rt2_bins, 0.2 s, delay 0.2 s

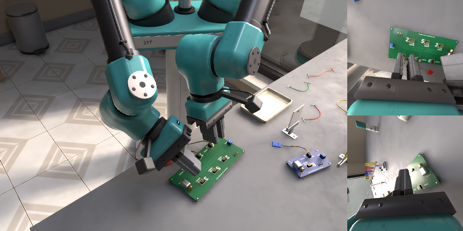R 803 -90 51, 40 71 -58, 17 -68 -71, 0. L 719 -33 54, 19 17 -97, 67 -74 0, 13. Camera 1187 -171 545, -74 8 -67, 10 99 0

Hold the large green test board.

0 129 131 120 128 126 128 255 130 130 125 128 128 128 220
